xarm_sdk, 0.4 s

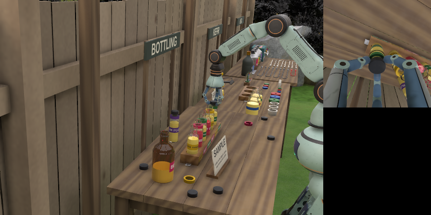R 534 -112 166, -1 1 -100, 13 99 1, 37, tips 0 -27 145, 24 12 145, -22 13 145. Base. Camera 153 1870 743, 31 -90 -30, -94 -34 4
arm.set_servo_cartesian([534.4, -112.0, 165.9, 179.6, -0.5, 172.6])
arm.set_gripper_position(222)
arm.move_thumb(0.0, -26.9, 144.8)
arm.move_index(23.9, 12.0, 145.3)
arm.move_middle(-22.4, 13.2, 144.7)
base.move(0.0, 0.0, 0.0)

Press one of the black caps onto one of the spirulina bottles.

arm.set_servo_cartesian([520.2, -131.0, 191.4, 179.6, -0.5, 172.6])
arm.set_gripper_position(246)
arm.move_thumb(0.0, -28.4, 145.3)
arm.move_index(26.0, 13.7, 145.3)
arm.move_middle(-24.6, 14.8, 144.7)
base.move(0.0, 0.2, 0.0)
